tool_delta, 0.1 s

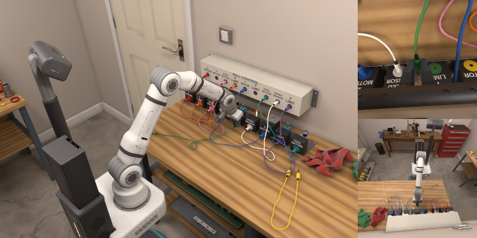R 197 1056 1373, 28 92 28, -70 0 72, 12. Base. Camera 1110, -5 59 81, 100 9 0

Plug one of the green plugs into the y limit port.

R495507521500500500488 B500500500
